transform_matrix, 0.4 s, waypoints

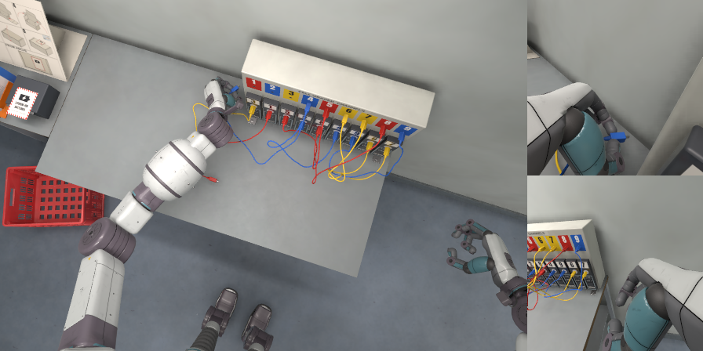R 652 -403 263, -9 59 -80, 100 5 -7, 13, tips 24 35 133, 26 82 135, 9 55 93. L 860 371 53, 56 -24 -79, -39 -92 1, 0, tips 24 -42 132, 27 -71 135, 9 -55 83. Base. Camera 463 57 1286, 14 7 -99, 43 -90 -1
right matrix: 0.000 0.996 -0.085 0.652 0.804 0.051 0.592 -0.403 0.594 -0.069 -0.801 0.263; gripper: 0.013; thumb: 0.024 0.035 0.133; index: 0.026 0.082 0.135; middle: 0.009 0.055 0.093
left matrix: 0.728 -0.389 0.564 0.860 -0.303 -0.921 -0.244 0.371 0.615 0.007 -0.789 0.053; gripper: 0.000; thumb: 0.024 -0.042 0.132; index: 0.027 -0.071 0.135; middle: 0.009 -0.055 0.083
base: 0.000 0.000 0.000

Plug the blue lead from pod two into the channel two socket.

right matrix: 0.000 0.996 -0.086 0.651 0.804 0.051 0.592 -0.403 0.594 -0.069 -0.801 0.263; index: 0.025 0.083 0.135; middle: 0.008 0.054 0.093
left matrix: 0.724 -0.316 0.613 0.812 -0.128 -0.935 -0.330 0.359 0.678 0.160 -0.718 0.120; thumb: 0.026 -0.052 0.129; index: 0.029 -0.059 0.130; middle: 0.009 -0.056 0.080
